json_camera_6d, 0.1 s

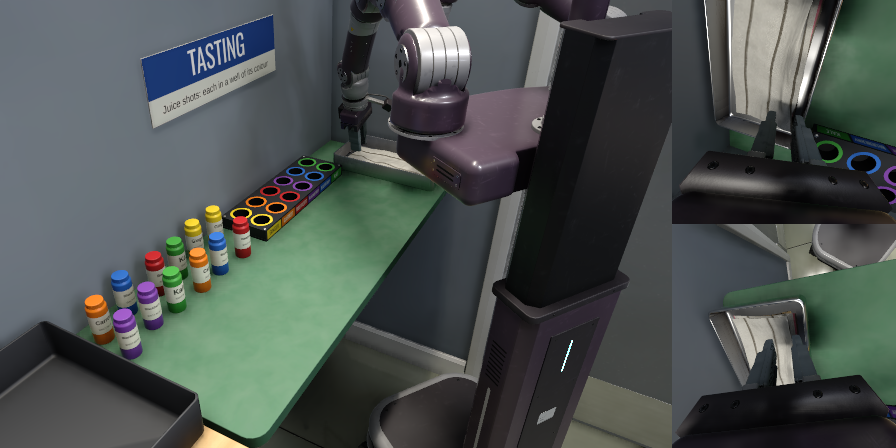R 218 -179 1436, 10 70 71, -44 67 -60, 24. L 62 -224 1501, 9 70 71, -45 67 -60, 24. Base. Camera 706, 2 -84 -54
{"right": {"position": [0.218, -0.179, 1.436], "rotation": [0.892, 0.256, -0.373, -0.442, 0.668, -0.598], "gripper": 0.024}, "left": {"position": [0.062, -0.224, 1.501], "rotation": [0.889, 0.266, -0.374, -0.449, 0.666, -0.596], "gripper": 0.024}, "base": [0.000, 0.000, 0.000]}

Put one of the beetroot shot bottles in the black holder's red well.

{"right": {"position": [0.219, -0.192, 1.417], "rotation": [0.892, 0.255, -0.374, -0.446, 0.636, -0.630], "gripper": 0.029}, "left": {"position": [0.064, -0.238, 1.483], "rotation": [0.889, 0.264, -0.375, -0.453, 0.634, -0.627], "gripper": 0.030}, "base": [0.000, 0.000, 0.000]}
